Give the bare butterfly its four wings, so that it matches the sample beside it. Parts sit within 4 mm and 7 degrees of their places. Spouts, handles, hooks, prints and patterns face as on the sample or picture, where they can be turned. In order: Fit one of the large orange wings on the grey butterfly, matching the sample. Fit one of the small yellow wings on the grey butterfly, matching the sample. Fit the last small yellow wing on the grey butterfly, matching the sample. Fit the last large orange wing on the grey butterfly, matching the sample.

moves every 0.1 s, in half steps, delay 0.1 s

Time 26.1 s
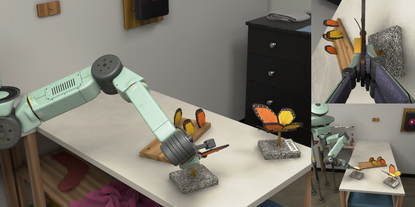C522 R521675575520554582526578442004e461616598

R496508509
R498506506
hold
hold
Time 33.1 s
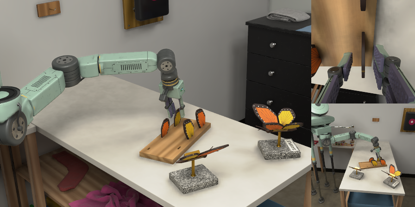C522 R512692692515596526413500549031e414636666

R500512500
R500502500
hold
R500500500500500500483
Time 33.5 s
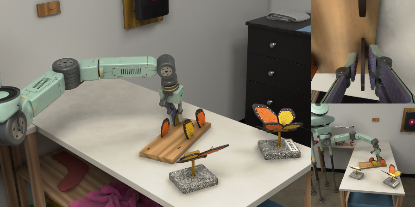C522 R512696692515596525413501549017e413638667

hold
hold
hold
hold
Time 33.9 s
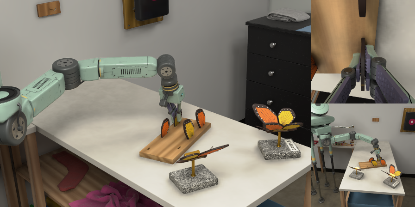C522 R512696692515596525413501549005e413638667

hold
hold
hold
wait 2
R500484500
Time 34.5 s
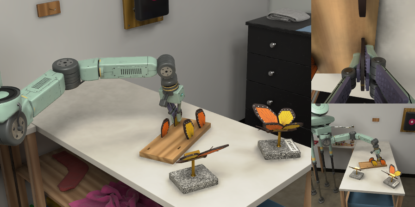C522 R512696692515596525413501549004e413638667

R500466500500498500500
R498452499501490503500
R499450497501482506500
R499458487500474510500
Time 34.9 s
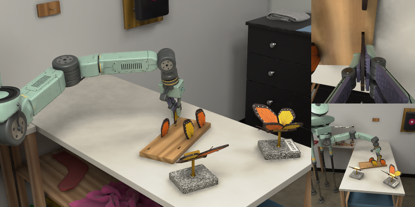C522 R512690692514596526411500546004e414635666

R498472474497468512500
R497484464494466513500
R498490460489466512500
R499494456489464512500
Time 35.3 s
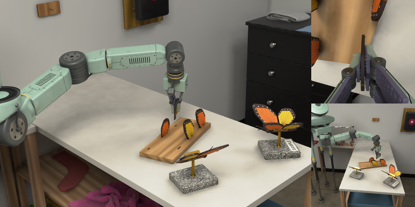C522 R512683686499597524403493523004e422630661

R498494450489464512500
R498494450489466512500
R497494454488466511500
R498496453488466511500
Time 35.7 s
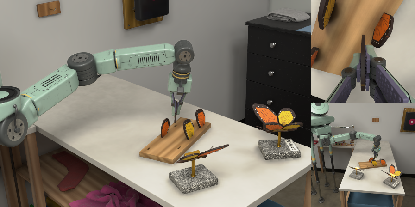C522 R511681676485598514401485498004e430630655

R498496453488466511500
R498494450487466513500e530498474
R498494453488466511500e524490475
R498494453488466511500e520490477
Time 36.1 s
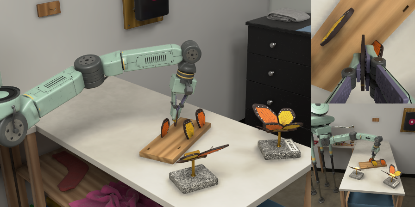C522 R511680666475597499406476474004e437630650

R498494453488466511500e520498482
R498494453488466511500e516504487
R498496453488466511500e512502489
R498494453488466511500e511496491
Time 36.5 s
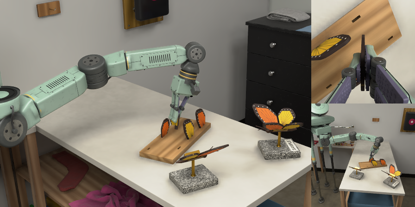C522 R510679655469594484418465454004e441630646

R499492451487466513500e506502492
R499494451488466511500
R498496453488466511500
R498494453488464511500
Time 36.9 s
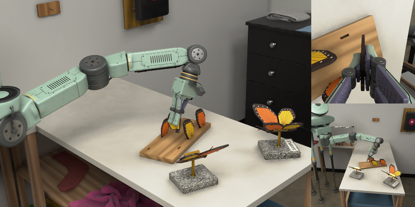C522 R510678646467590470433456441004e442630645

R498494453488466511500
R499494451487466513500
R500494454487466513500
R501494452488466511500
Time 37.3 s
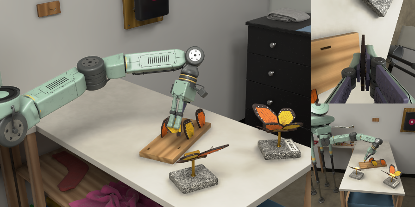C522 R510676635470583452457444430004e439632648

R499492451486464510500
R498492453486464510500
R500494454488466511500
R501494452488466511500
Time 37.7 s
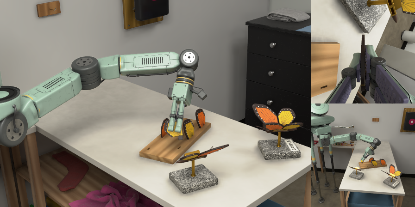C522 R509675624478576438481435427004e434633654

R501494452488464511500
R500494454488464511500
R499494451486466510500
R500494454486468510500
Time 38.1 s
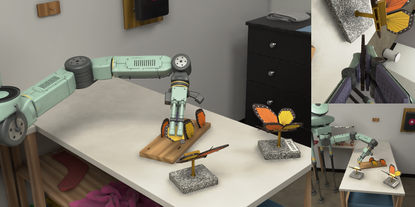C522 R509674614490568428505428431004e426634659

R502496458489468509500
R503500463492474509500
R505504467494480506500
R506508477
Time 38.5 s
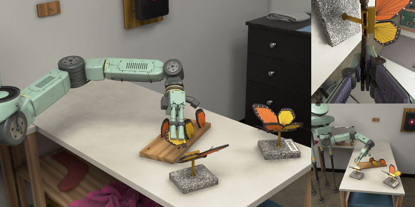C522 R510673605501562422524424440004e420635663

R506508487499496502500
R503506495
hold
R500500500
